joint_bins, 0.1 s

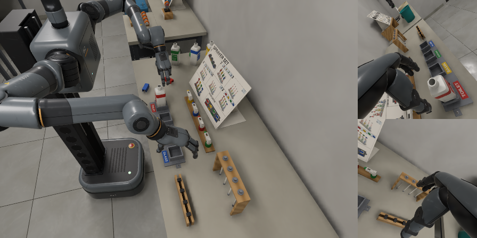R joints 83 127 -93 128 90 -42 22, 470 -468 1083, -1 0 -100, 100 0 -1, 96, tips 17 -13 122, 29 106 123, 6 107 125, -18 107 121. L joints 54 73 -64 137 75 -47 4, 434 53 973, 0 0 -100, -30 95 0, 78, tips 17 1 124, 28 -94 125, 6 -93 125, -13 -40 63. Torso joints 686. Base. Camera 444 -873 1720, 5 64 -76, 100 -8 0

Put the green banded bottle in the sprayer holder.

128 128 128 128 128 128 128 255 128 128 128 128 128 128 128 128 128 128 128 128 125 135 132 127 118 128 149 218 128 128 128 128 128 128 128 128 128 128 128 129 128 128 128 128
